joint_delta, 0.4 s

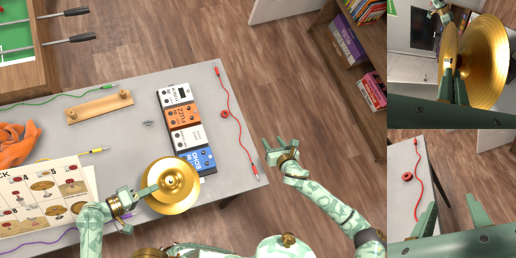R joints 49 35 -68 100 24 -56 -110, 588 -110 74, 77 27 -57, 34 -94 1, 50. L joints -31 21 37 130 131 -80 43, 308 287 171, 61 -76 -22, -14 17 -98, 1. Torso joints 335. Base. Camera 117 215 1204, 38 -2 -93, 17 -98 8

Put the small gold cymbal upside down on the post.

L500501500502496501500529 B500500500
